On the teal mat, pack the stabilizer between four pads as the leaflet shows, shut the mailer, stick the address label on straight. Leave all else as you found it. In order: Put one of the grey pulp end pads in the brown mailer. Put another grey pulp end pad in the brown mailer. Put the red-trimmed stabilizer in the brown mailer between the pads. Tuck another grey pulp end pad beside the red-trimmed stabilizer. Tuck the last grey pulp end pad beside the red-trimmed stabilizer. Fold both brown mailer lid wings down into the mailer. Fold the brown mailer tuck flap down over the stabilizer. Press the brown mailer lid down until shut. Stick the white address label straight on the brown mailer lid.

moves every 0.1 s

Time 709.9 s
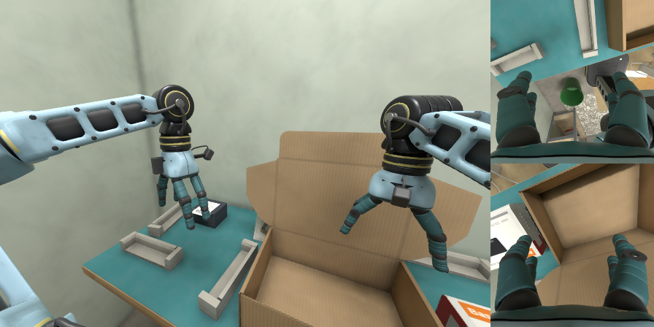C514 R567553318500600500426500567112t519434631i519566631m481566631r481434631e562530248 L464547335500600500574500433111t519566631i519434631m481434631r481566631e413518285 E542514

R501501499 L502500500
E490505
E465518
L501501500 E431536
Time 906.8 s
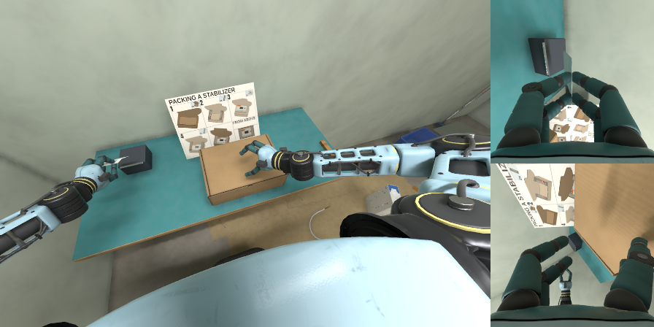C557 R500624342428546552517584449076t518488631i519580624m481576626r481491630e609567297 L376625329473549583485413546000t519505630i519493629m481493629r481505630e376563217 E482557

R506499511490504490500 L557497507e502509519
R506499513488504489500i500484501m500484501 L564497509t500491496e504514524
R506499513488504488500i500487500m500486500 L565498508i500513494r500485493e506516528
R506498513488504488500i500487500m500487500 L565498507m500513495
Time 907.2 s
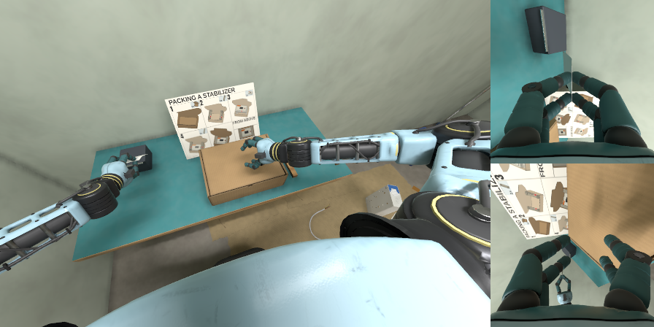C557 R502624347437561549524575438045t519490631i519551631m481550631r481490631e606562302 L396624332473549583485413546000t519505630i519493629m481493629r481505630e377567225 E482557

R506498512488504488500i500487500m500487500 L565497507
R507499512488504488500i500487500m500487500 L565497508
R506499513488504488500i500488500m500487500 L565498508
R506499513488504488500i500488500m500488500 L565498508
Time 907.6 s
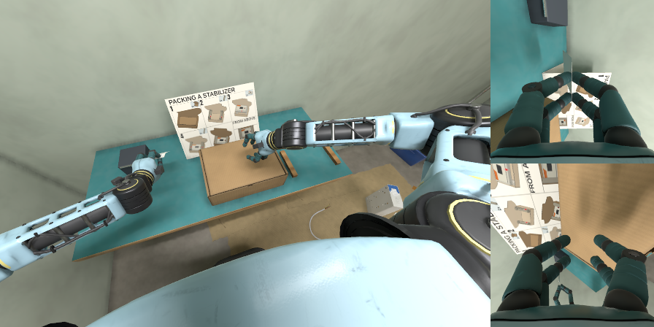C557 R504624351449575542531561427031t519490631i519537631m481535631r481490631e602558307 L418623335473549583485413546000t519505630i519493629m481493630r481505630e382575238 E482557

R506498513488504488500i500488500m500488500 L566498507
R506498512488505489500i500488500m500488500 L565497507
R506498512488505488500i500488500m500488500 L565497508
R506499513488504488500i500488500m500488500 L565497508501500500500
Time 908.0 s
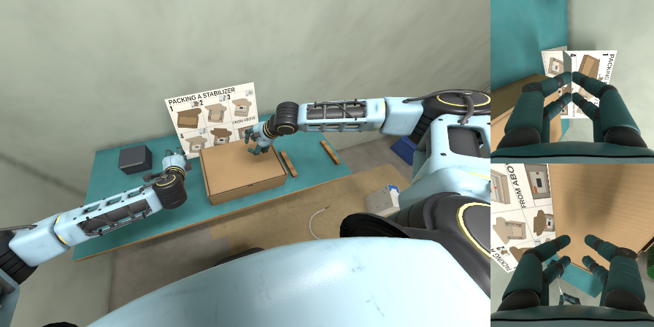C557 R506624356463587533534545418018t519490631i519524631m481522631r481490631e596554312 L441623338473549583485413546000t519505630i519493629m481493630r481505630e393583252 E482557

R506499513488504488500i500488500m500488500 L565497508
R506499514489504489500t500501500i500498499m500498499r500503499 L566498507e546513534
R506499513489505488500t500508497i500490496m500490496r500513495 L565498507m500514493r500484492
R506499513489504488500t500499500i500497500m500498500r500501500 L565497507
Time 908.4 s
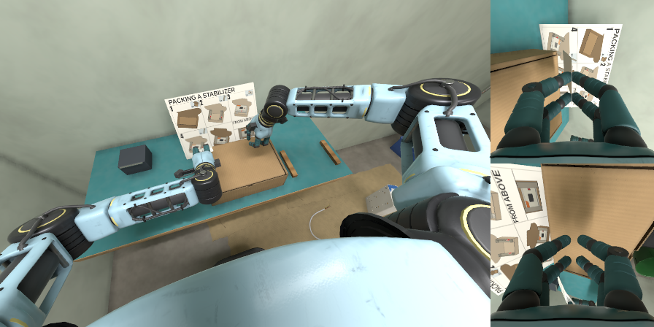C557 R508624360475594523535530411009t519491631i519515631m481514631r481491631e588553317 L460622340473548583485412546000t519505630i519493629m481493630r481505630e410589265 E482557

R505499513488504488500t500506498i500487496m500487496r500510496 L565497507500500500500
R505499514488504489500t500495502i500502502m500502502r500494502 L565497507
R505499513489505489500i500500502m500501502 L565497507
R506499513489504489500 L564497507
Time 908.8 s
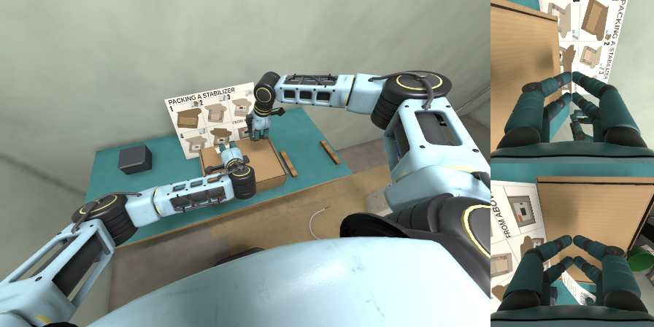C557 R510624365492599508533510406003t519491631i519510630m481510630r481493630e578552321 L485621344472548583485412546000t519505630i519493629m481493630r481505631e430591273 E482557

R505499509492503491500r500497501 L548498504
L527499502
hold
hold
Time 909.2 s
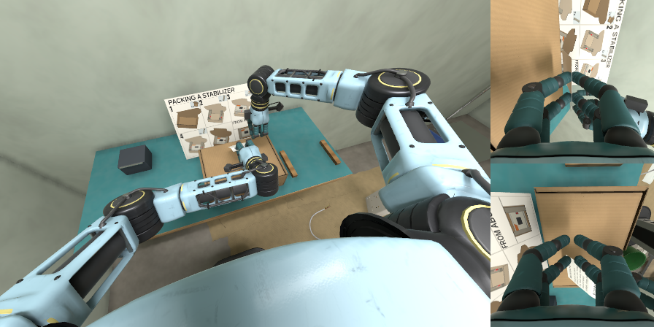C557 R510624367500600500531500405005t519489631i519510631m481511632r481490631e572552323 L497621345472548583485412546000t519505630i519493629m481493630r481505631e441591274 E482557

L501500499
hold
hold
hold
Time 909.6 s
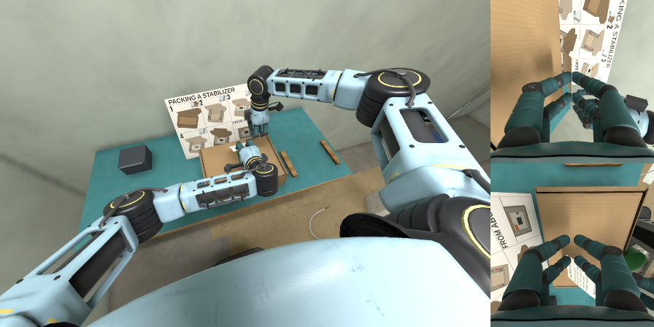C557 R511624367500600501531501405005t519489631i519510631m481511632r481490631e572552323 L497621345473548583485412546000t519505630i519493629m481493630r481505631e441591275 E482557

R502499499 L502501500
hold
hold
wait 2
L500510500
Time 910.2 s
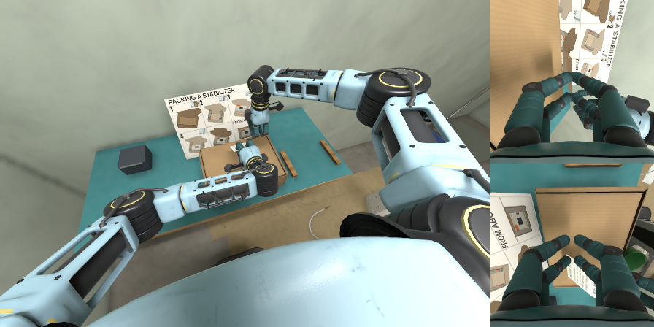C557 R511624367500600501531501405005t519489631i519510631m481511632r481490631e572552323 L497621345473548583485412546000t519505630i519493629m481493630r481505631e441591275 E482557

L500519501
L500525502
L500526502
R500502499 L500526502
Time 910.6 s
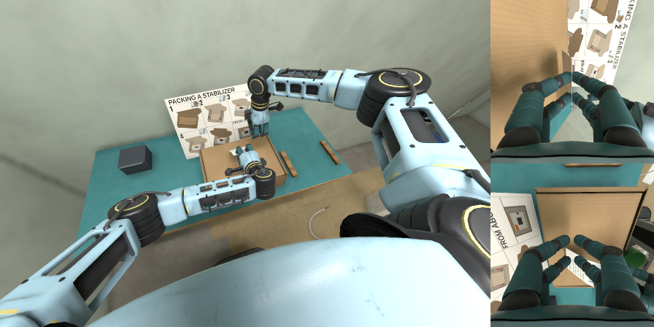C557 R511624367500600501531501405005t519489631i519510631m481511632r481490631e572552323 L497629346472548583485412545000t519505630i519493629m481493630r481505631e442593273 E482557

R498505497 L501525500500501501500
R494510496e491502502 L501521497
R491514495e489502502 L502517494
R489516494 L503515492
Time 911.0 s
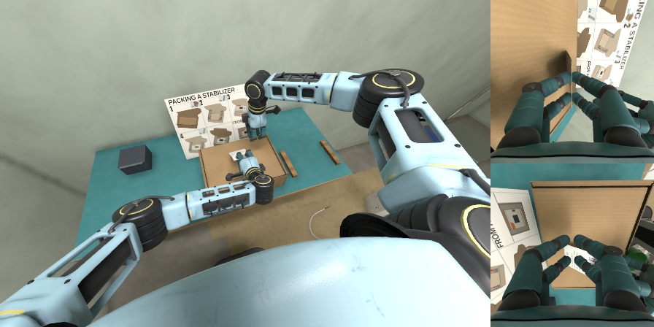C557 R508627366500600501531501405005t519489631i519510631m481511632r481490631e570553323 L497637345473548584486412545000t519505630i519493629m481493630r481505631e444595271 E482557

R489517494 L504515492
R489517494 L504515492
R490517494 L504515492
R492513495 L504515493
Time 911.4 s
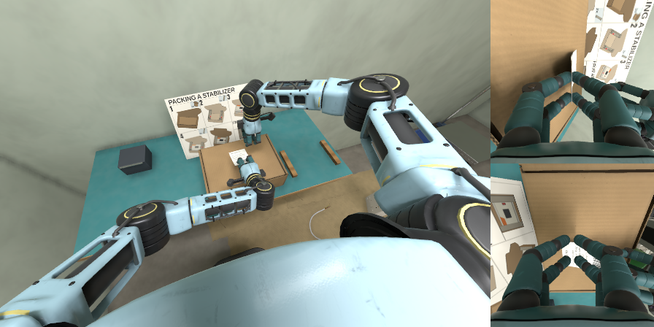C557 R504633364500600501531501405005t519489631i519510631m481511632r481490631e566555324 L498641343473548584486412545000t519505630i519493629m481493630r481505631e445597270 E482557

R495509496 L503513494
L503509495
R500502498
hold
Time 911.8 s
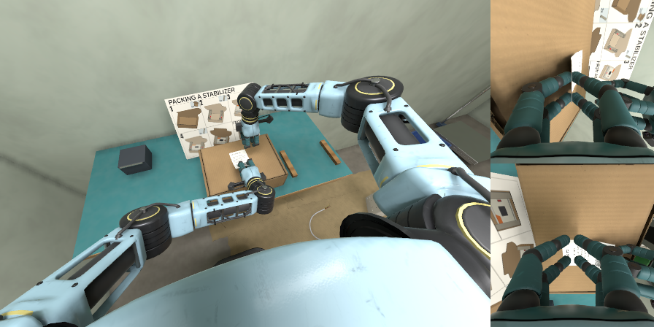C557 R503635364500600501531501405005t519489631i519510631m481511632r481490631e565556324 L498645341473548584486412546000t519505630i519493629m481493630r481505631e446598268 E482557

Lt500492497i500513495m500515492r500483491
hold
hold
hold
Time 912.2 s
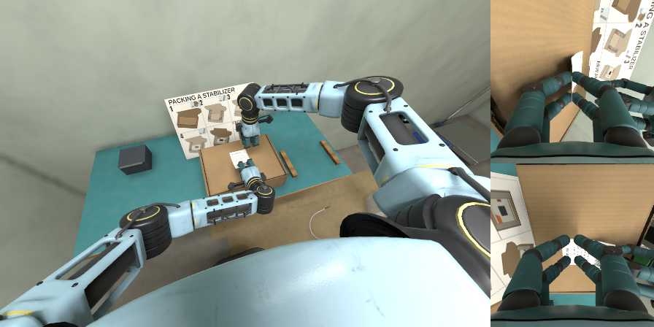C557 R503635364500600501531501405005t519489631i519510631m481511632r481490631e565557324 L498645341473548583486412546000t519505631i519494630m481494630r481505631e446598268 E482557

L501500500500501500500
L501500500500502500500
hold
hold
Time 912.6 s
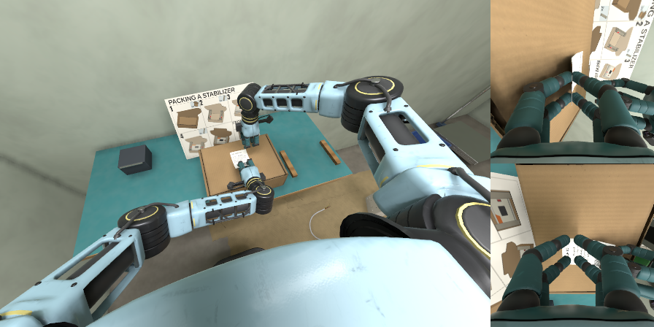C557 R503635364500600501531501405005t519489631i519510631m481511632r481490631e565556324 L498645341474548584486412546000t519505631i519494630m481494630r481505631e445598269 E482557

hold
R493506497
R485513494
R479518492
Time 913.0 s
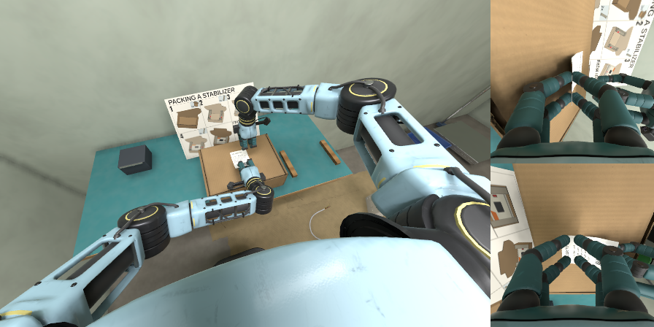C557 R499638363500600501531501405005t519489631i519510631m481511632r481490631e563558324 L498645341474548584486412546000t519505631i519494630m481494630r481505631e445598269 E482557

R478519492
R481518493
R485518494
R492517496
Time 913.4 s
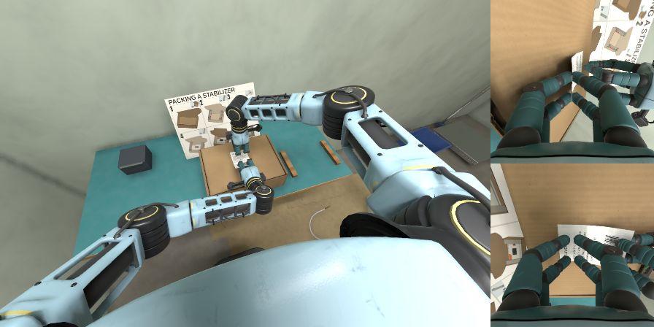C557 R493644360500600500531500405005t519489631i519510631m481511632r481490631e556562324 L498645341474548584486412546000t519505631i519494630m481494630r481505631e445598269 E482557

R497516498
R499516499
R501515499
R501510499
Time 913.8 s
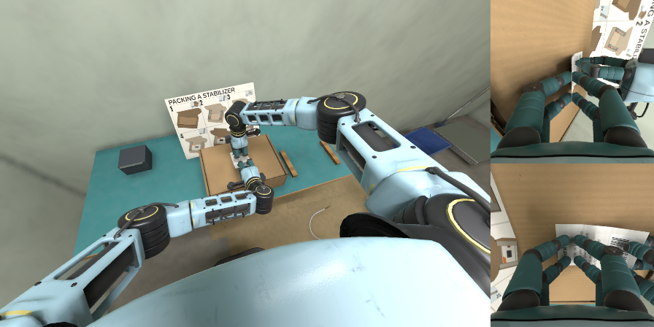C557 R492649361500600501531501405004t519489631i519510631m481510631r481490631e554565324 L498645342474548584486412546000t519505631i519493630m481494630r481505631e445598269 E482557

R502508499
Ri500501500m500501500
hold
Rr500499500
hold
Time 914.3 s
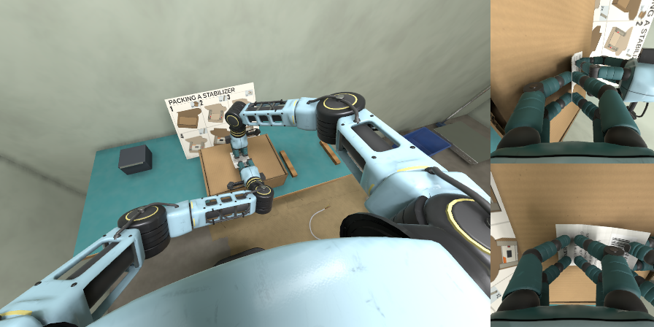C557 R492649361500600501531501405004t519490631i519510631m481510631r481491630e554565324 L498645342474548584486412546000t519505631i519493630m481494630r481505631e445598269 E482557

Rt500500501r500498501 Lt500495498i500507497m500507497r500491496
Lt501500500i500501500m500500501r500499500
Lt500502500i500498500m500498500r500502500
Lt500504500i500496500m500496500r500504500
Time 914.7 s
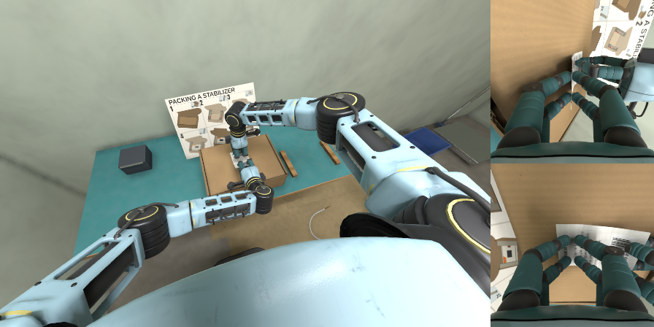C557 R492649361500600501531501405004t519490631i519511631m481511631r481491631e553565324 L498645342474548584486412546000t519507631i519492631m481492631r481506631e445598269 E482557

Rt500499501 Lt500512500i500489500m500489500r500511500
Rm500500501r500497502 Lt500514500i500486500m500484500r500513500
Lt500510500i500491500m500484500
Li500496500m500487499
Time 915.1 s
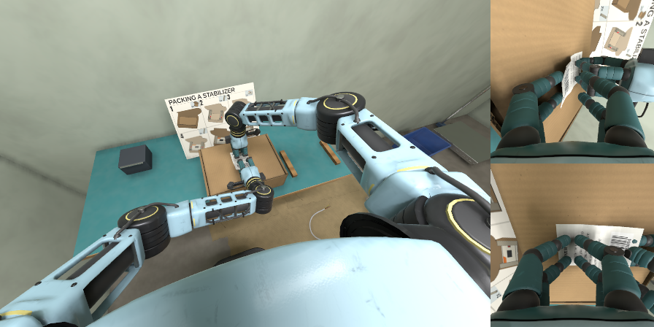C557 R492649361500600501531501405004t519490631i519511631m481511631r481491631e554565324 L498645342474548584486412546023t519520631i519480631m481477631r481518631e445598269 E482557

Lm500491499
Rt500498501r500496502
L502501499m500496500
Rr500495501 L502501499500501500500i500501500m500497501
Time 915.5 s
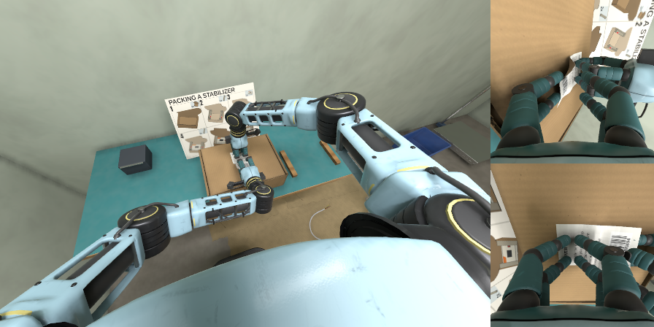C557 R492649361499600501531501405004t519490631i519511631m481511631r481491631e554565324 L498645342474548584486412546024t519520631i519480631m481474630r481520631e445598269 E482557

Rm500499500 Lm500498501
Lm500499501
Ri500499500 L502501500500500500500
Rt500498501 Li500501500m500500501
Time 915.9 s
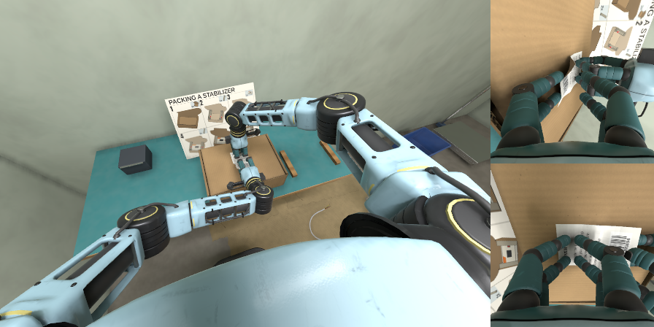C557 R492649361500600501531501405004t519490631i519511631m481510631r481490631e554565324 L498645342475548584487412546024t519520631i519480631m481475631r481520631e445598269 E482557

Lm500500501
Rt500497501 L502501500m500501501
Rr500496502 L503500495
L505500489i500501500m500502500
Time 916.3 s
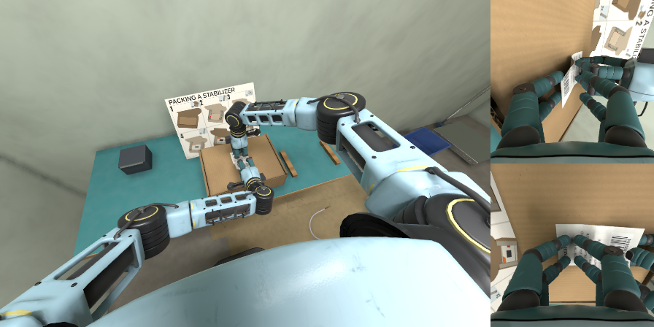C557 R492649361500600501531501405004t519490631i519510631m481510631r481489631e554565324 L498645342474547584486412545023t519520631i519480631m481476632r481520631e445598269 E482557

L506500484m500504500
Ri500500501 L508499479m500504500
Rt500496502 L508498476i500501498
Ri500501501 L507497476
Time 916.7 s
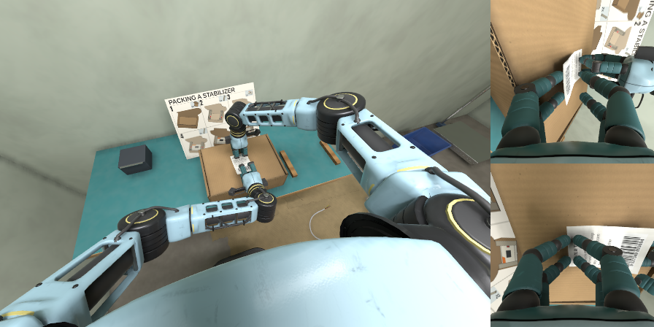C557 R492649360500600501531501405003t519490631i519509631m481509631r481490631e554565324 L500644335475547584486412545023t519520631i519480632m481480632r481520631e444600268 E482557

Ri500502501m500501501 L504496476i500501498
L500492478
Ri500502501 L492484475i500502498
Rm500502500 L483476475i500500499
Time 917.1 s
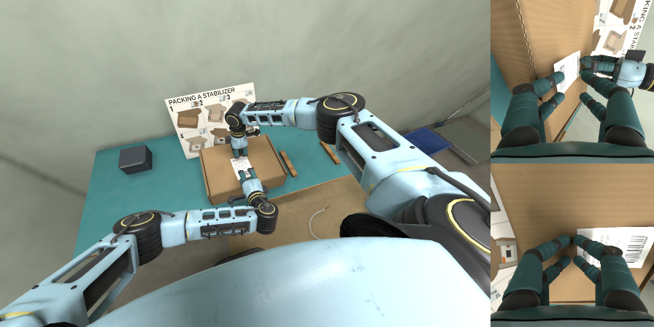C557 R492649361500600501531501405004t519490631i519509631m481509631r481490631e553565324 L499640327475548584486412546022t519520631i519481630m481480632r481520631e441601267 E482557

Ri500503500 L475468473i500499501
L469462471i500499501e459492500
Ri500503501m500502501 L466459468
L467460470
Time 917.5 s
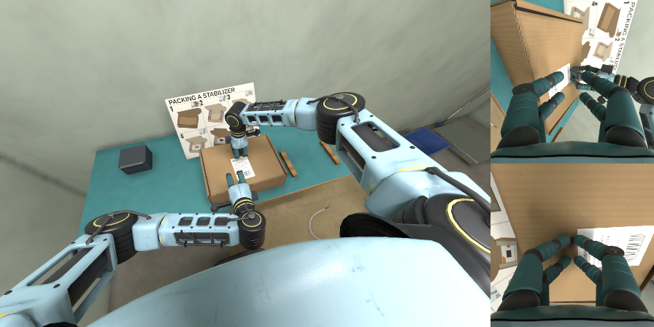C557 R492649361500600501531501405004t519490631i519511631m481510631r481490631e554565324 L488627316476548584486412546023t519520631i519480631m481480632r481520631e429599266 E482557

L477472479
hold
Rr500495502
L501499500
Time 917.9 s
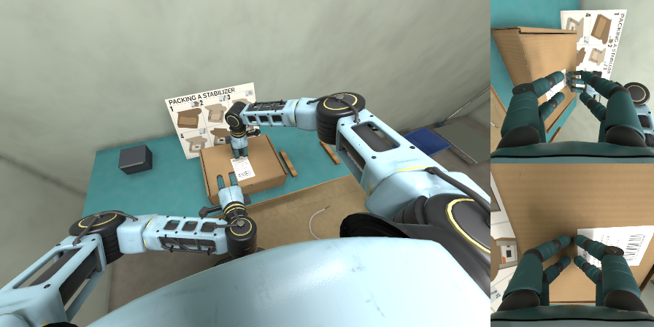C557 R492649361500600501531501405004t519490631i519510631m481510631r481490631e554565324 L484622312475548584486412546023t519520631i519480631m481480632r481520631e423597266 E482557

Rm500502501
hold
R502503500t500496501e496497500 L491499500t500511500i500488500m500489500r500512500
R502496499 L473497498t500523500i500477500m500477500r500523500
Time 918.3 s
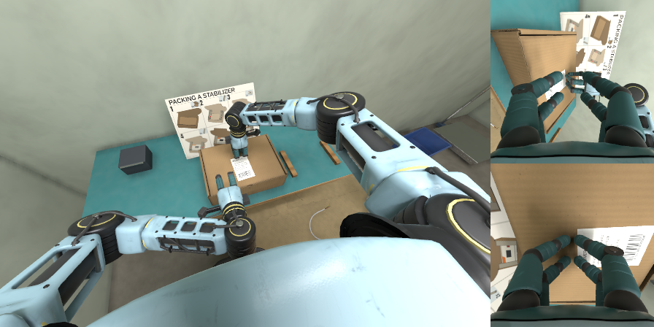C557 R492649361500600501531501405005t519489631i519511631m481510631r481490631e553565324 L482622311475548584486412546033t519525632i519476631m481476632r481524631e422597265 E482557

R501493494 L456495495
R499493484t500499500i500501500r500496501 L448494493
R498497479t500502500i500499500m500499500r500501500 L446493491
R498503481t500503499r500503498 L446492491
